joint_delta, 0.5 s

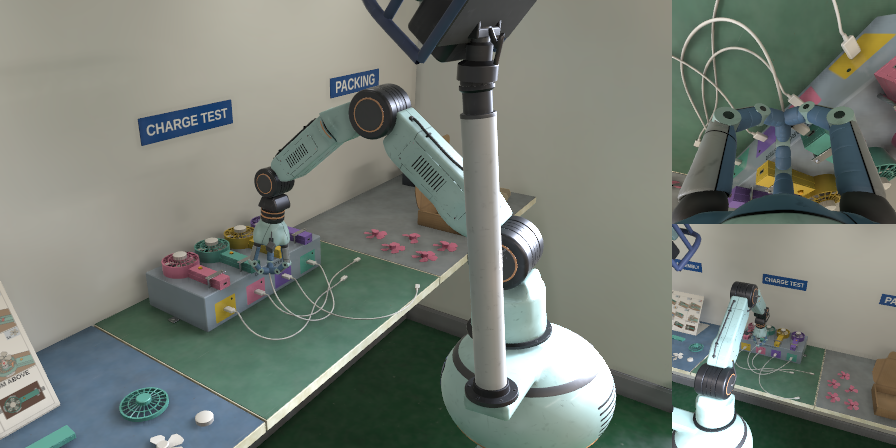R joints -4 35 87 4 44 -10, 564 49 109, 9 6 -99, 98 19 9, 0, tips 0 -6 133, 7 3 134, -6 2 134. Torso joints 268. Base. Camera -369 1011 796, 55 -74 -38, -80 -59 -1

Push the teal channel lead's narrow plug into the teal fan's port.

R500492515500491500525t500521480i473485468m527486468 B500500500
